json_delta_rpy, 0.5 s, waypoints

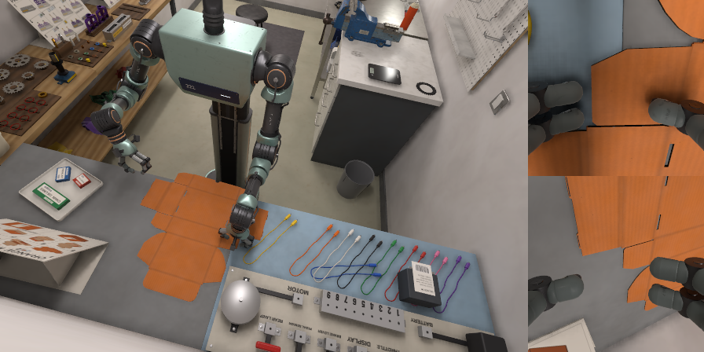R 390 -212 993, 25 42 -87, -5 91 42, 48, tips 0 -33 129, 12 32 131, -12 32 131. L 494 228 854, 3 -9 -100, 1 -100 9, 48, tips 0 33 130, 12 -32 130, -12 -32 130. Base. Camera 863 344 1914, -56 -7 -83, -27 96 10

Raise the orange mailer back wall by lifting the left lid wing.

{"right": {"position": {"x": 8.2, "y": 1.4, "z": -4.0}, "thumb": {"thumb_x": 0.0, "thumb_y": -0.2, "thumb_z": 0.0}, "index": {"index_x": 0.0, "index_y": 0.2, "index_z": -0.3}, "middle": {"middle_x": 0.0, "middle_y": 0.2, "middle_z": -0.3}}, "left": {"position": {"x": 0.1, "y": -32.3, "z": -2.9}, "rotation": {"roll": -0.9, "pitch": -1.0, "yaw": 0.1}, "thumb": {"thumb_x": 0.0, "thumb_y": -0.1, "thumb_z": 0.2}, "index": {"index_x": 0.0, "index_y": -0.1, "index_z": 0.4}, "middle": {"middle_x": 0.0, "middle_y": -0.1, "middle_z": 0.4}}, "base": {"forward": 0.0, "left": 0.4, "turn_left": 0.0}}
